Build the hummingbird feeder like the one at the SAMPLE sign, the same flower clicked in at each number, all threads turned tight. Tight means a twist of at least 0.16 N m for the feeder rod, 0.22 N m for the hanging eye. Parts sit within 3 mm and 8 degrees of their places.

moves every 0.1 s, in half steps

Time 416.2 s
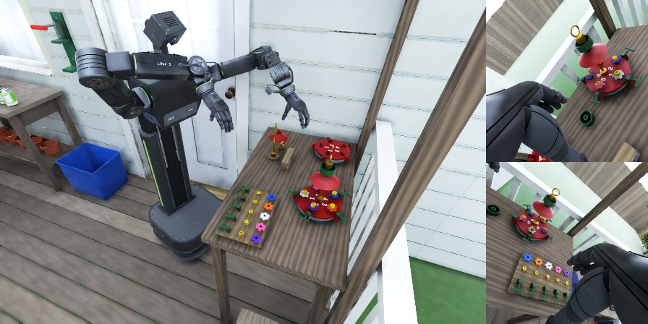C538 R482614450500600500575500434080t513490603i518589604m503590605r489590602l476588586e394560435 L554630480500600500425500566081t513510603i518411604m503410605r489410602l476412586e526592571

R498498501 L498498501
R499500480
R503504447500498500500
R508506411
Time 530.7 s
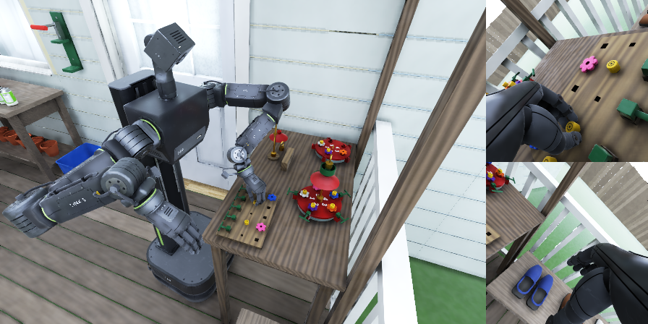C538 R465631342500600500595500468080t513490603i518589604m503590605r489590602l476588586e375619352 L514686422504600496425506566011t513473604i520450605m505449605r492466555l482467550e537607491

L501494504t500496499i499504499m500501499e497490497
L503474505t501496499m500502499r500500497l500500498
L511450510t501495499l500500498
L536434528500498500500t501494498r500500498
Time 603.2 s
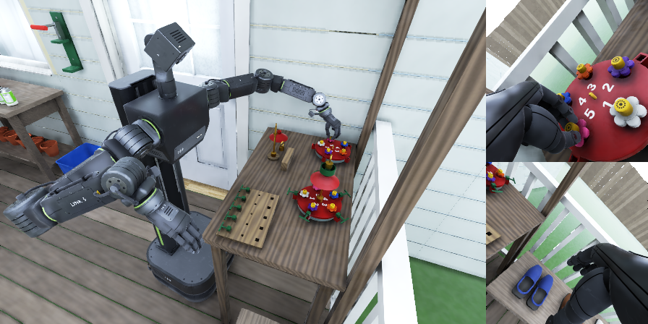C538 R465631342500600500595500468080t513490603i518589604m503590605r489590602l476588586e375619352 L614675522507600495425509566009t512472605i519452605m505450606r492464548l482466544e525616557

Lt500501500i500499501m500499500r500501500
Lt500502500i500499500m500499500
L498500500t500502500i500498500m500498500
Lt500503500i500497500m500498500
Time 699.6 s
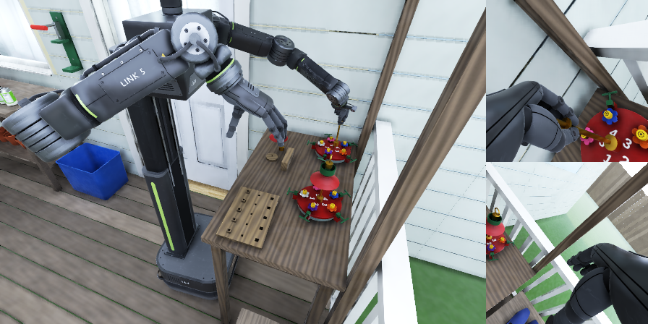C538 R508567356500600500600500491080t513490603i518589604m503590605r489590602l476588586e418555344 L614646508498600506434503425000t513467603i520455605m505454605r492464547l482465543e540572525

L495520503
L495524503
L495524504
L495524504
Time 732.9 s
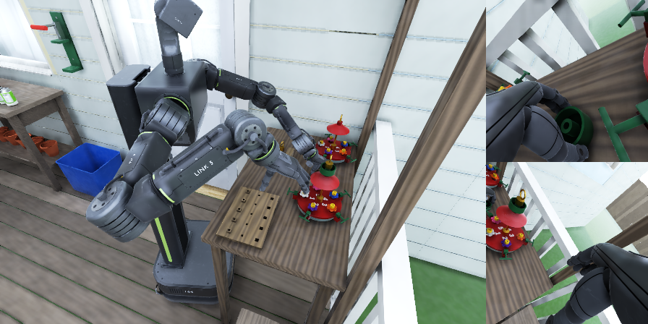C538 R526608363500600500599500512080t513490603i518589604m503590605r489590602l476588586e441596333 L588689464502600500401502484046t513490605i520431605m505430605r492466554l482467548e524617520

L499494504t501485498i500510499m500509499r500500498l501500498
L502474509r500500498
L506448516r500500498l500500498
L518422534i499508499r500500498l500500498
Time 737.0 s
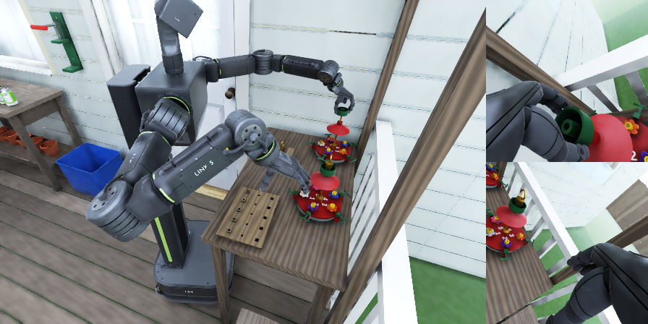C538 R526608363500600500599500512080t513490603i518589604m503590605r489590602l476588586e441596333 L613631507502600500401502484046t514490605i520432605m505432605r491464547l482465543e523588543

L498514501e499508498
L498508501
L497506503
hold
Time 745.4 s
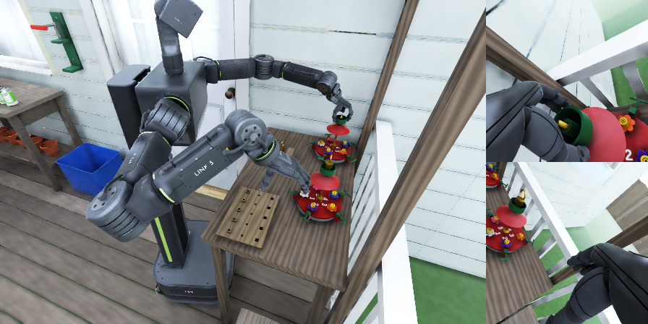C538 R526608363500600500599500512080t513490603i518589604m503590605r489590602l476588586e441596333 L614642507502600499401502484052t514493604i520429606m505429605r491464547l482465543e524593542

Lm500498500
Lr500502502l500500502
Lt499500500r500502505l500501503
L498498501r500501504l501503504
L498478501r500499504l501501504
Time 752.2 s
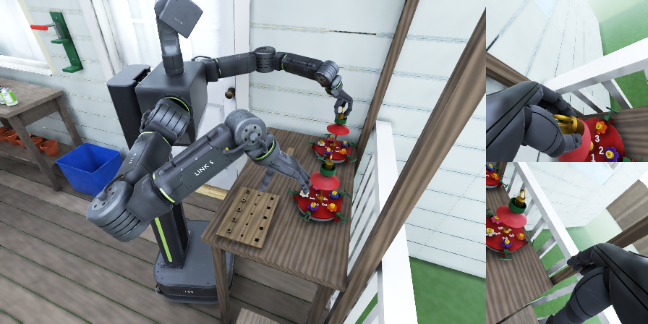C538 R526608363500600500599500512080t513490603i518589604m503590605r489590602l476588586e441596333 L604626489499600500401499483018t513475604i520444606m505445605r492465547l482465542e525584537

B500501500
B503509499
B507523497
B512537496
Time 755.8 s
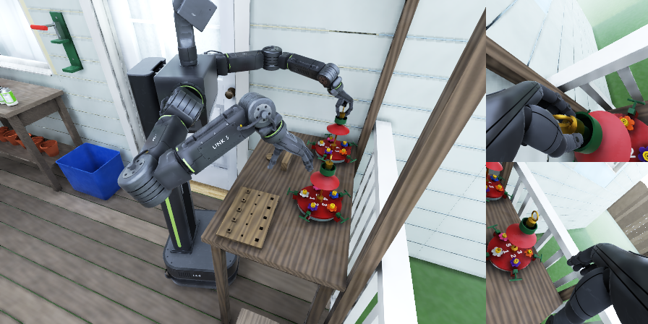C538 R533608383500600500599500510080t513490603i518589604m503590605r489590602l476588586e447596355 L613635508500600500400500497018t514475604i519444605m505445604r492464547l482465542e535589559

L497504503500592500500
Re502498499 L497502503500610500500e492522525
L497502503498616500500
L499502504498616500500
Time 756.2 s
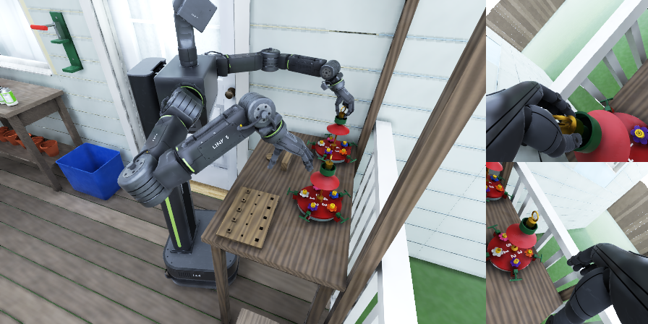C538 R533608383500600500600500510080t513490603i518589604m503590605r489590602l476588586e447596355 L613635508499600501420499559018t513475604i519444605m505445605r492464547l482465542e533592563

L498502501498610500500
L496502501497578497500
hold
L496502501
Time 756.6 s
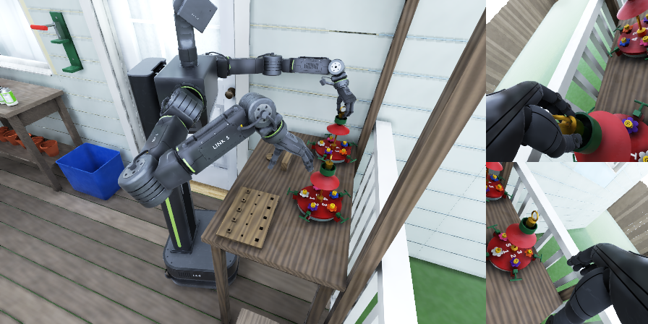C538 R533608383500600500599500510080t513490603i518589604m503590605r489590602l476588586e447596355 L614635508500600500451501587018t513475604i519444605m505445605r492464547l482465542e535596557

hold
hold
R506510533494492499500t500502501i500498501m500497500r500497500l500498501 L498500501502486500500t501491498i500507499m500504499
R518522567490484498500t500508501i500492501m500492500r500492500l500494503 L500496502502464500500t500497499i500502499m500501499
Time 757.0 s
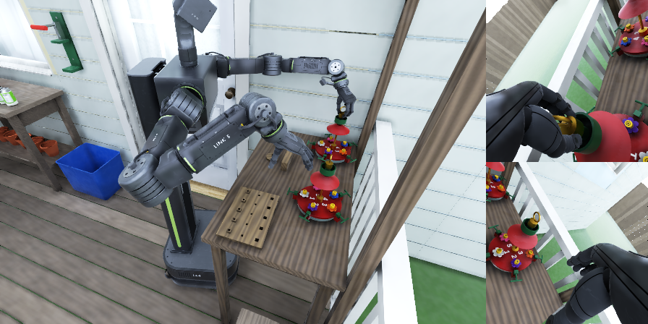C538 R534609386500600498599500512080t513491604i518588605m503588605r490588602l476586587e448596355 L614635508500600500447500585019t512476604i520444605m505445605r492464547l482465542e535596557

R527532602485476496500t500511501i500488501m500488500r500488500l500492504 L500496502500432502500t501500500i500499500m500499500e491480537
R533538620483474496500t500512500i500488500m500488500r500488500 L500498502500406500500t501501500i499498500m500499500
R534542631481470493500t500512500i500489500m500488500r500488500l501494503 L498498501498390500500t501501500i499497500m500498500
R534546633481470493500t500505500i500498500m500498500r500494500l501493502e599422515 L496498499499382498500t501502500i500497500m500497500
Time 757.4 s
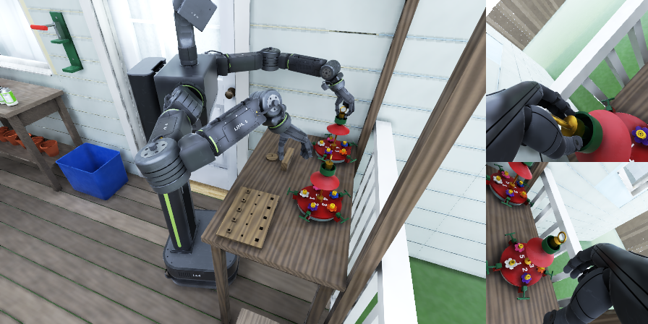C538 R540616407504599487596500529054t513506604i518572606m503573605r490572602l477578591e459585355 L614635508499600501409499542023t512478604i519441605m505443605r492464547l482465542e533591563

R533546630484468492500t501519499i500490500m500494500r500496500l500492501e613418533 L498498500499380498500t501506500i500494500m500494500r500501501l500500501
R535546631484468490500t500503500i500497500m500497500r500498500l500499500 L500498500500380498500l501502502
R535546631484468490500t500513498i500493499m500495499l500499499 L498498500500380500500t500505500i501497500m500496500r500500504l500501503e519464418
R534546633485468488500t499494500i500502500m500499500 L498498500500380500500r500501504l501502505e518446391
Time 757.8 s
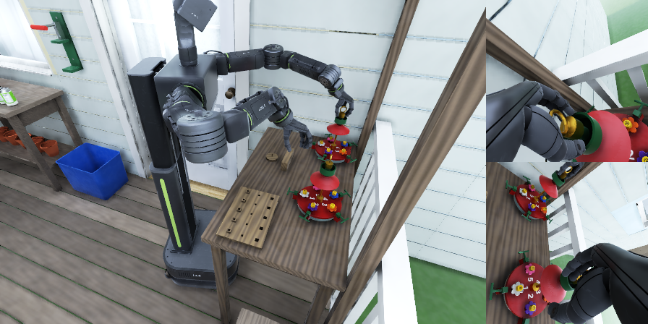C538 R547624429512597477589500546037t513517604i518566605m503569605r490570602l477572592e480571362 L614635507499600499405499470035t512484604i520436605m505437605r492465549l482466545e535586556

R532546632485468488500l500498500 L498496501502380500500r500501506e514448365
R532546632485468486500 L497494503504386501500l500500503e503458346
R532544632486468484500 L496490501502422499500r500501503l500500501
R532544632487468484500 L498486500503460497500r500500502l500500502
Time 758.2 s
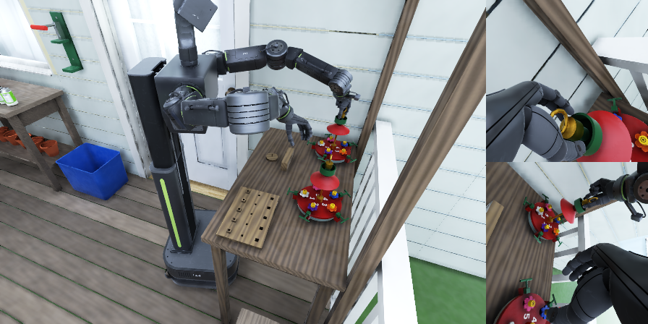C538 R554633452525592471578499563047t512510604i518569606m503569605r490570602l477571592e504566379 L614635508500600499439499421036t512485604i520436605m505437605r492466555l482467549e537578534

R532544634488468484500e600516619 L496492501
R533546635487470484500e587522618
R534546633488470482500e576530623
R533546630490470481500e563538617
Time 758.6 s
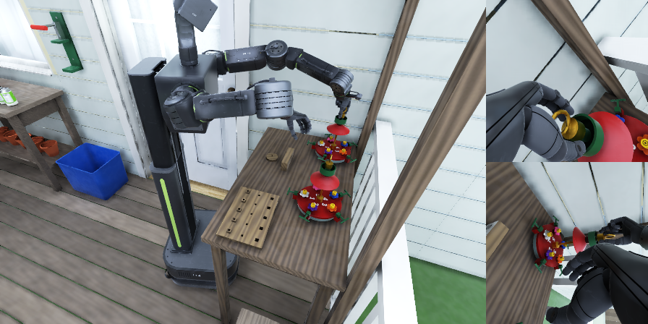C538 R561641476538587469565499576047t512510604i518569606m503569605r490570602l477571592e520569401 L614635508500600500441500419036t512485604i520436605m505437605r492466556l482467550e537578531

R533544628490468481500e552552610
R534544626491468479500e542570600
R534544626491468479500
R534546626493468480500
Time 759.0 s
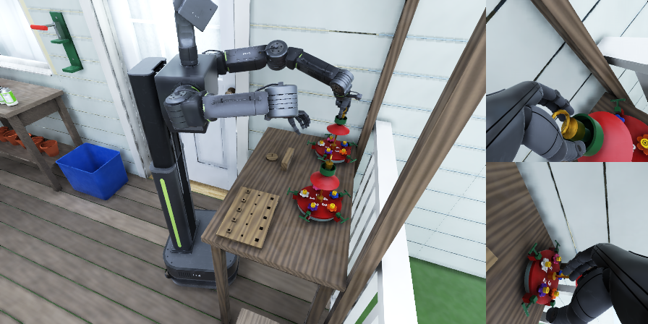C538 R568649499553580472549498587047t512510604i518569606m503569605r490570602l477571592e528579421 L614635508500600500441500419036t512485604i520436605m505437605r492466556l482467550e537578531

R535546627493468480500
R537548621495470480500e505594586 Le501508494
R548558593496474483500e498620557
R560570557500482485500e489636534
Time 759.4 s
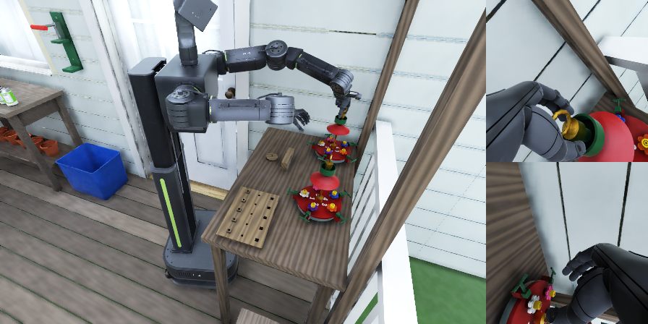C538 R576659519565573479533497594047t512510604i518569606m503569605r490570602l477571592e530594437 L614635508500600500441500419036t512485604i520436605m505437605r492466556l482467550e537578531

R568576516501490490500e481626510
R569572489e477614502
R567558474e476590496
R561544470e478570498
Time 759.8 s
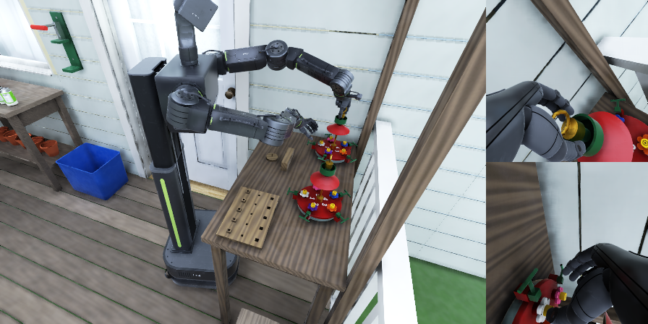C538 R589671518568571481530496595047t512510604i518569606m503569605r490570602l477571592e527614438 L614635508500600500441500419036t512485604i520436605m505437605r492466556l482467550e537578531

R559532470e480554505
R559528472e480546513
R559526472e484534523
R556528473
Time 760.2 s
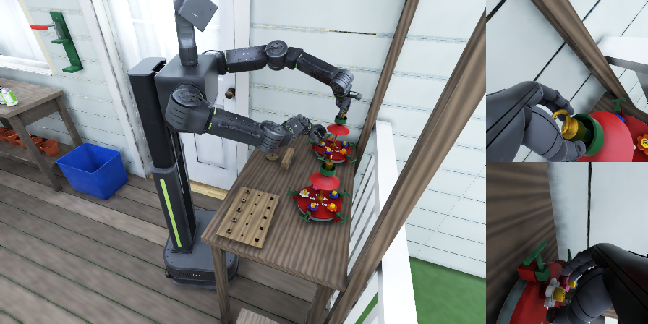C538 R600676514568571482530496595047t512510604i518569606m503569605r490570602l477571592e523622440 L614635508500600500441500419036t512485604i520436605m505437605r492466556l482467550e537578531

R545526478
R529524485
R513522489
R503522495
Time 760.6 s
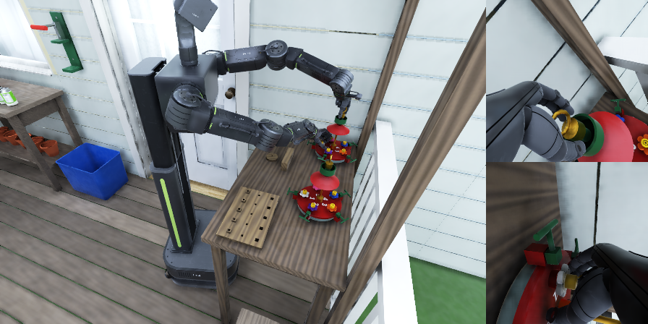C538 R605680512568571482530495595047t512510604i516569605m503569605r490570602l477571592e522623445 L614634508500600500441500419036t512485604i520436605m505437605r492466556l482467550e537578531

R500518494i501500500
hold
R501514494498500501500t503500500
Ri504499500
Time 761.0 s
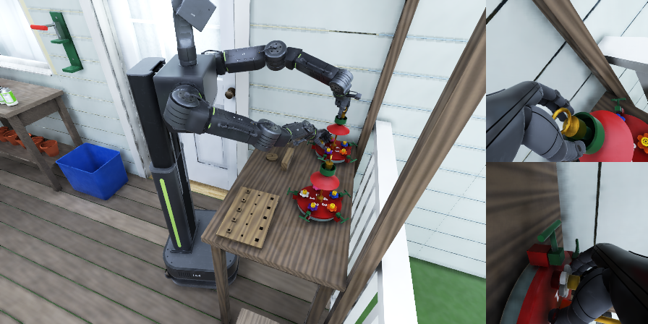C538 R605680512569570483530495595047t510510604i515569605m503569605r490570602l477571592e521624446 L613634508500600500441500419036t512485604i520436605m505437605r492466556l482467550e537578531

R501514494t505500501
Ri505499501
Rt506500501i505499501
L502500499
Rt507499500i506499501
Ri505499501 L502502499
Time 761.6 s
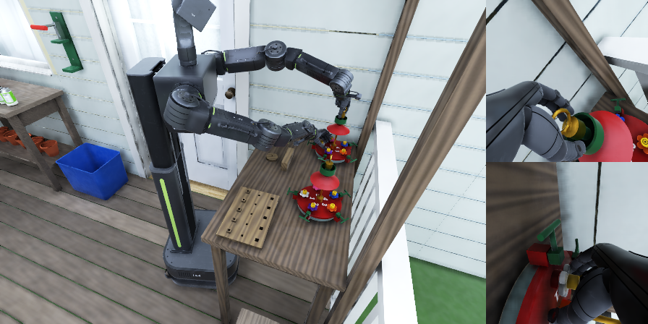C538 R605680512569570483529494595047t510510605i515570605m503569605r490570602l477571592e522624446 L614634508500600500441500419036t512485604i520436605m505437605r492466556l482467550e537579530

Rt508499500
Ri505499500
Rt508499500
Ri506498501
Rt509499501i506498501 Lt500495500i500506500m500505500
L502500500500498500500t500490500i500510500m500510500e499498489
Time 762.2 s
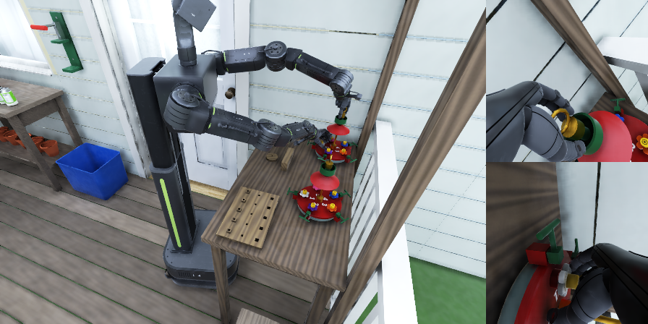C538 R605680512569570483529494595047t511509604i516569605m503569605r490570602l477571592e522624446 L614635508500600500441500419033t512484604i520438605m505438605r492466556l482467550e537579530

Ri506498501 L502500500500496500500t501496500i500502500m500501500e498496485
Rt509499500 L502500500500494500500i500502500m501500500e496496483
Ri506498500 L500500502500494500500t500502500i500504500m500504500
L500500502500494500500t500496499i499504499m500503499
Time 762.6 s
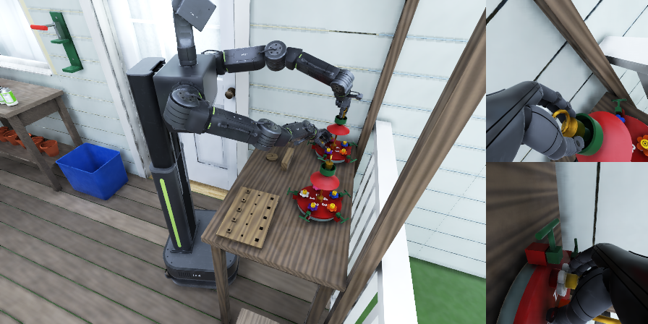C538 R605680512569570483529494595047t512509605i517569606m503569605r490570602l477571592e522624446 L614634508500600500443500417024t513480604i520444606m505442605r492466556l482467550e536578528

Ri506498500 Lt501489498i499505499m500505499r500500498l500500498
Rt509500500 L500500500500494500500t501487497i499505498m500504498
L500502500500504500500i499506498r500500497l501500498e499494496
Rt509500500 L500502500500520500500i499507498m500505498l501499498
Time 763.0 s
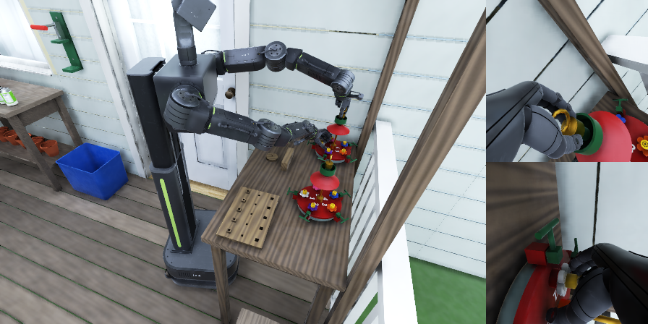C538 R605680512569570483530494595047t512509604i517569605m503569605r490570602l477571592e522624446 L614635507500600500445500416019t513476604i520445605m505445604r492466553l482467548e536578527

Ri506498501 L501504502500552502500r500500498
L501504502500588502500r500500498l500500498
L501502502498614501500t500489497m500505499r500500498l500500498
Ri506497500 L500502502498628500500t501487496i499507498r500500498
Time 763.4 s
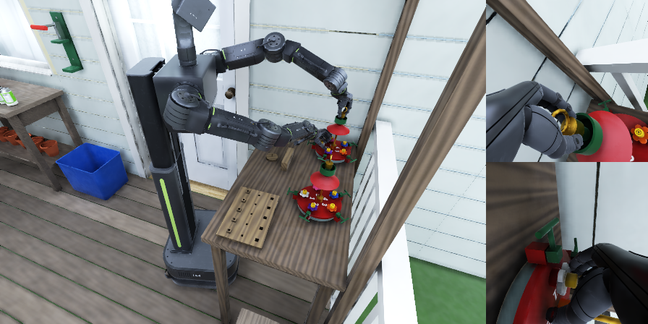C538 R605680512569570483529494595047t513510604i518570606m503569605r490570602l477571592e522624446 L614635507499600501414500450018t513477604i520446605m505445604r492466551l482466546e535571540

Rt509499500 L500502502498632500500m500505498r499500498l500500498
L500502500498632500500r499500498
L502502500498630500500m499506498r500499498l500499498
L502502500498628500500
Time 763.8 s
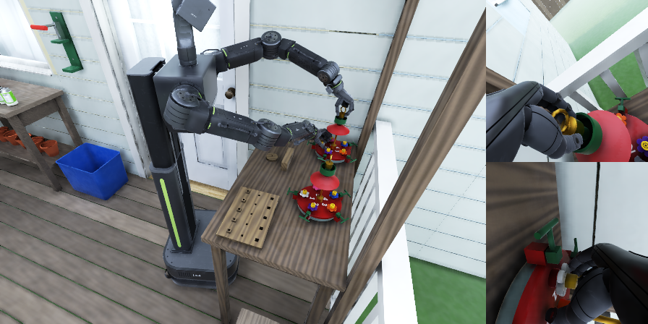C538 R605680512569570483530494595048t513509604i518569605m503569605r490570602l477571592e522624446 L614635507499600501404499529018t513476604i520446605m505445604r492466548l482466544e533576558

Rt509501500 L503502503498626500500
L503502503498624500500
L502502500496610499500t499487496r499499499
L500502500494572500500
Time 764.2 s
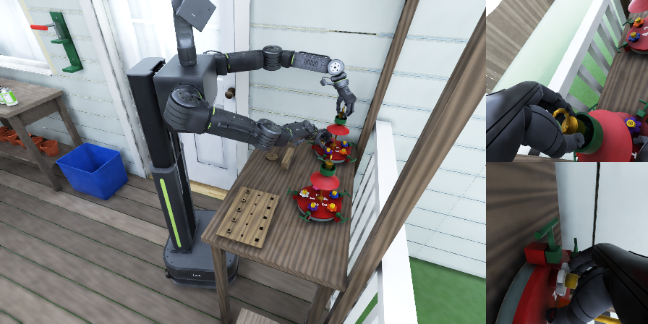C538 R605680512569570483530494595047t513509604i518569605m503569605r490570602l477571592e522624446 L614635508500600502450499586018t515476604i520446605m504446604r492465547l482465543e536589555

L500502500496534501500
L500502500t497487496
hold
Rt509501501
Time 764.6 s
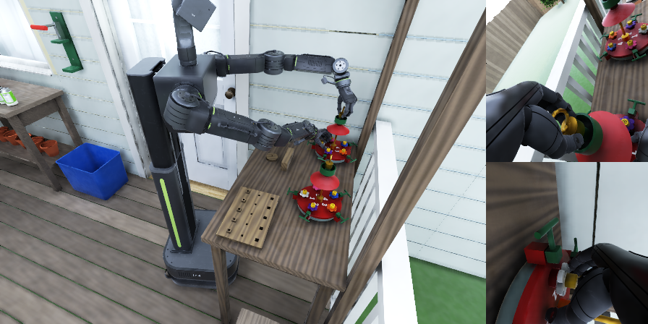C538 R605680512569570483530494595047t513509604i518569605m503569605r490570602l477571592e522624446 L614635508500600500463500593018t514476604i520446605m504446604r491464547l482465543e537591550

L500502500500498500500t498490498i499506499m501504499
L500500500500486500500t499496499i500502499m500502499
Ri505497501 L502500500500466500500t501500500i500499500m499500500e491482541
L502500500500434500500t501501500i500498500m499499500
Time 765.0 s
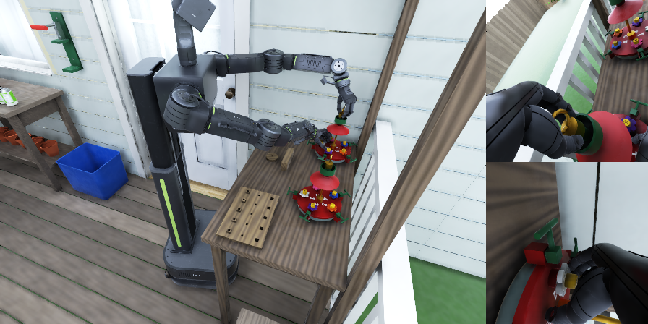C538 R605680512569570482530495595047t513509605i518569605m503569605r490570602l477571592e522624446 L614635508500600500455500589020t513478604i520445605m504445605r491464547l482465543e536590553

L500500500500402500500t501501500i500498500m500498500
L498500500500384500500t500502500i500498500m500497500
Rt503502500i501497500m500499500 L499500498498376500500t500505500i500495500m500495500r500500501l500500501
Rt501509499i500495499m500497499 L500500498498374500500t499505500i500494500m501494500r500500503l500500502
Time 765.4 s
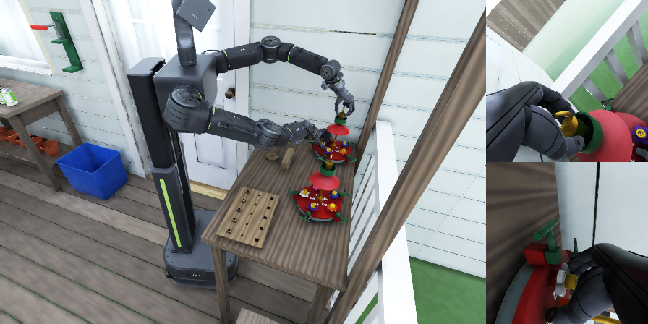C538 R605680512569570483530494595047t512509605i517568606m503569605r490570602l477571592e522624446 L614635508499600501410499543026t514480604i520442605m504442605r491464547l482465543e533578560

Rt501515498i500492499m500496499 L502500499499372498500t499504500r500501503l500501502
L502498499500372498500r500501505l500502504
Rt503507499i502494500m500499500 L502498499500372498500i500499500m500498500l500501503
Rt503499500i503497500m500501500 L501498496502372500500t500501500r500501504l500500503
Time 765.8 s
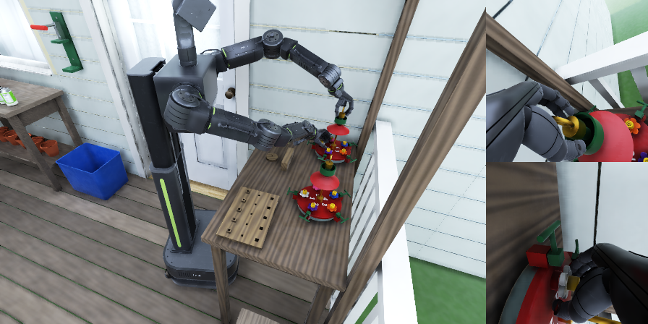C538 R605680512569570483529494595033t510521603i515568605m503565604r490570602l477571592e522624446 L614635508500600499406499466035t513484604i520437605m505437605r491466552l482467547e535572547

Rt502495501m500502501 L501500496502376500500l500500502
Rt502494501i503499501 L497500495502412500500r500500502e509534395
Rt502493501m500502500 L495500495502454500500l501500501
Rt503493501i503499501m500501500 Ll501500501
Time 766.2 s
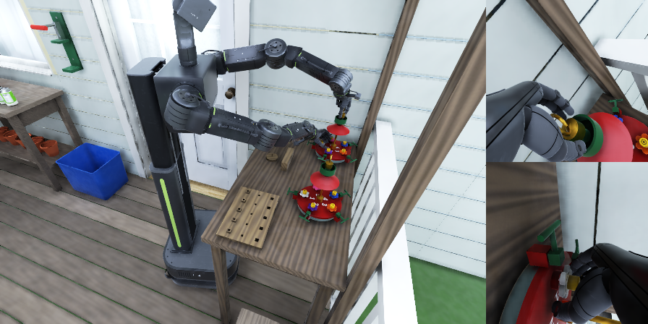C538 R605680512569570483529494595037t510518604i515569605m503568605r490570602l477571592e522624446 L614634508500600499440500420036t513485604i520437605m505436605r491466555l482467549e536577530

Rt503494501
Ri503499500
Rt503495500 L500502500
hold
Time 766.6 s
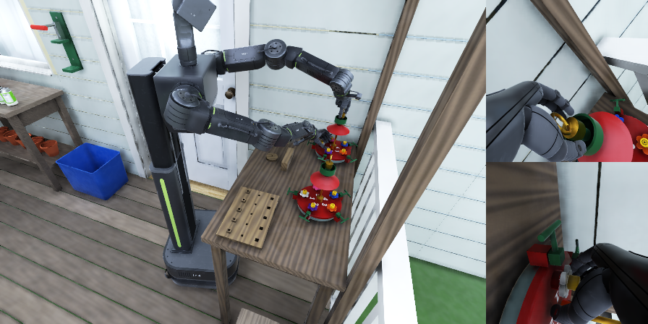C538 R605681512569570483529494595041t509515604i515569604m503568605r490570602l477571592e521624446 L614634508500600500441500420036t513485604i520437605m505436605r491466555l482467550e536577529

L500502500
Rt503497501m500501500 L500502500
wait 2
L499502498500498500500t500498500i500502500m500501500
L499502498500496500500t500492500i500507500m500507500
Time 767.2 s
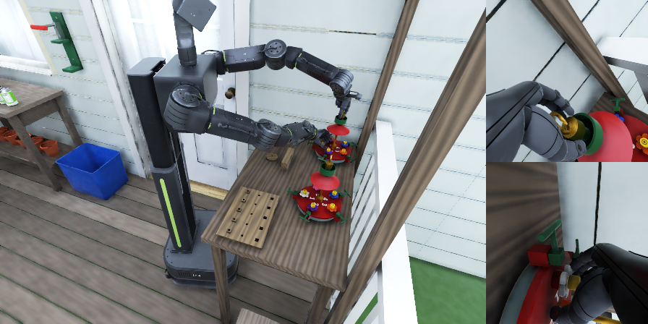C538 R605681512569570483529494595043t509513604i514569604m503569605r490570602l477571592e522624446 L614635507500600500441500419034t513484604i520438605m505437605r491466555l482467550e536577529

L499502498500494500500t500495500i500505500m500506501
L500502500500494500500t500495500i500502500m500502500r500500499
L500500500500494500500t499500500i500502500m500501500r500501500
L500500500500494500500t500497500i500505500m500505500
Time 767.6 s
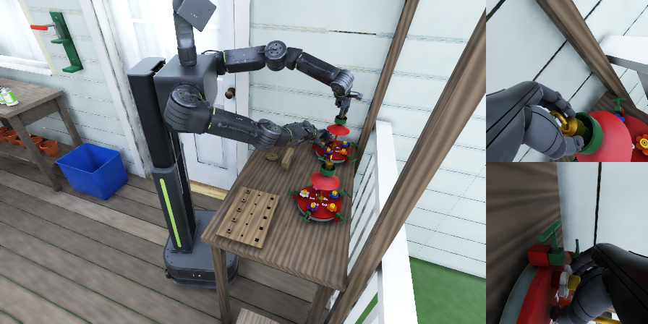C538 R605681512569570483529494595043t509513604i514569604m503569605r490570602l477571592e522624446 L614635507500600500444500417024t513479604i520443605m505442605r491466555l482467550e536578528

Ri503500501 L500500500500494500500t500496500m500504500
L500502500500498500500t500498500i500501500e499498487
L500504500500512500500t500495499i499502499m500501499r500499499
L500504500500534500500t501489497i499505498m500503498r500500498l500500498
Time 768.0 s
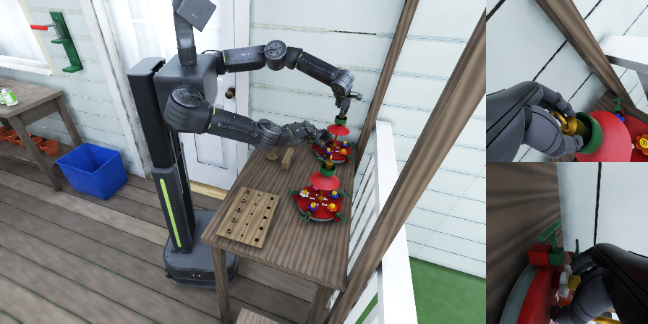C538 R605680512569570483529494595043t509513604i514569605m503569605r490570602l477571592e521624446 L614635507500600500442500419020t513477604i520444605m505444605r491466555l482467550e536577527

L500504502500570500500t501486496i499508498m500505498r500500497
L500504502500604502500t501489497i499506499m500504499l501500498e496482619
L500502502500624502500t501492498m500503500r500500498l501499498
L500502500498630500500t501490497i499507498m500503499r500500498
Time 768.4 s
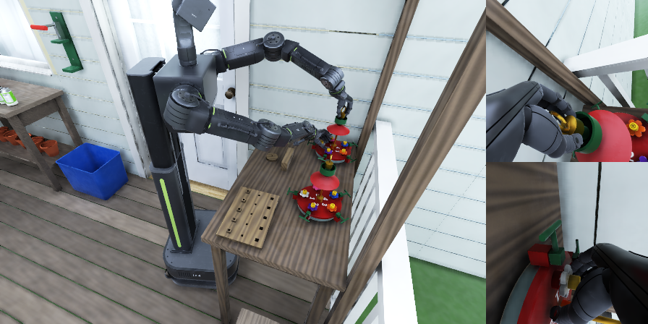C538 R605681512569570483529494595043t509513604i514569605m503569605r490570602l477571592e521624446 L614635507499600500405499468019t513476604i520444605m505445605r492467552l482466547e535573545

L500502500498632500500t500489497m500504499r500500498l500500498
L500502500498632500500t500488496i499508497m500504498r500500498l500500498
L500502500498630500500i499508498r500500498
L502502500498628500500t501489497m500505498r500499498l500500498
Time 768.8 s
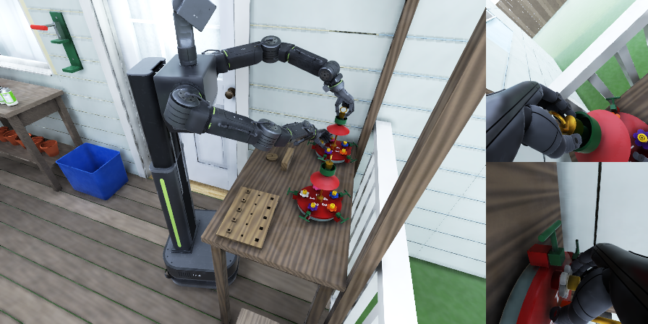C538 R605681512569570483529494595044t509513604i514568605m503569605r490570602l477571592e522624446 L614635507499600501412498547018t512475604i520444605m505445604r492467550l482466545e533580560

L502500500498624500500r500499498l500499498
L502500500496620499500
L500502498496592499500
L497502497496552499500
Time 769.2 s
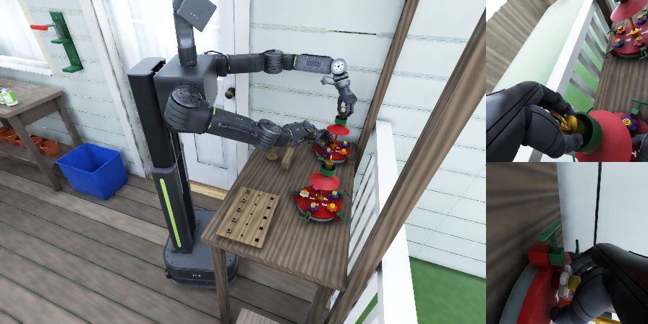C538 R605681512569570483529494595043t509513604i514569605m503569605r490570602l477571592e522624446 L614635508500600500460500591018t513476604i520445605m505446604r492466548l482465543e536591553

L497502497t500487496i499509497m500505498r500499499
hold
hold
L498500500500482500500t501488497i499508498m500505499r500499500
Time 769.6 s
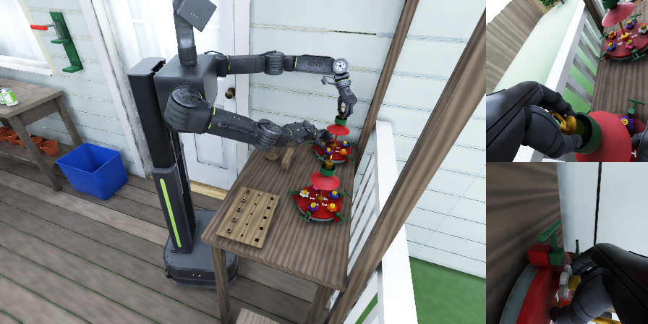C538 R605681512569570483529494595044t509513604i514569605m503569605r490570602l477571592e522624446 L614635507500600500463500593018t512476604i520445605m505446604r492465547l482465543e537592550

Re498502510 L500498500500462500500t501494499i500503500m500502500e490482547
L500498500502428500500t501500500i500499500m500499500r500501500
L498498500502400500500t501501500r500501500
L499500498500382500500t501501500i499498500m500499500
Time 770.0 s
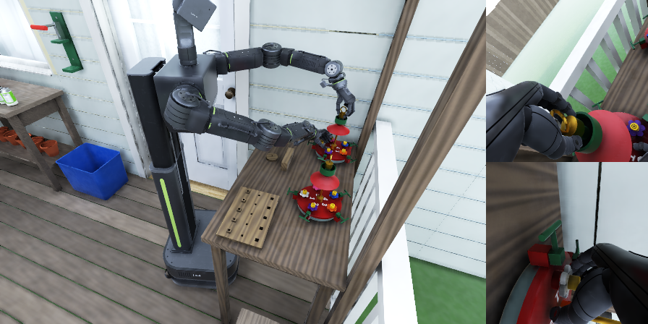C538 R605681512569570483529494595044t509513604i514569605m503569605r490570602l477571592e521624446 L614635508499600502424498566022t512478604i520443605m505443605r492465547l482465543e534586560

L497500497498376500500t501502500i500498500m500498500
L499500498498374500500t500504500i500496500m500497500e501430457
L500498498499372498500t500506500i500494500m500493500r500501503l500500502
L502498499500372498500t500505500l500501503
